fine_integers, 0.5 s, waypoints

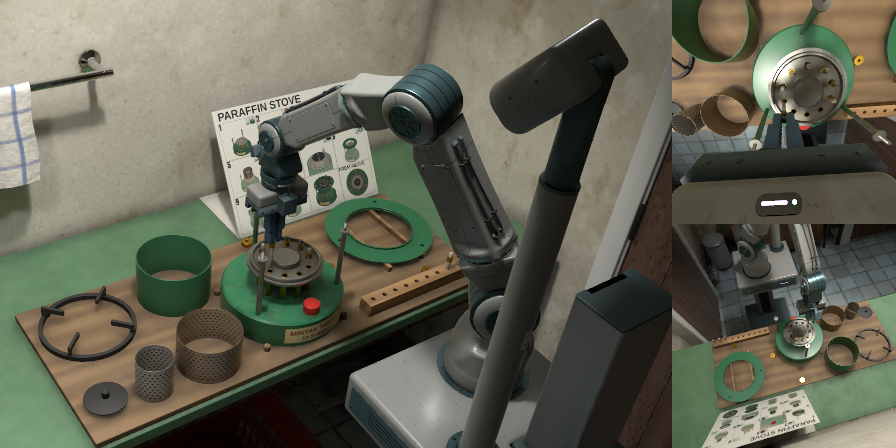R 492 177 230, 0 0 -100, 3 -100 0, 6. Base. Camera -630 977 1253, 62 -53 -58, -58 -81 12
49178,17679,22959,-31411,-400,-19,646,0,0,0

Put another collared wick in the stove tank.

49131,17667,19593,-31414,-399,-15,432,-1,5,4
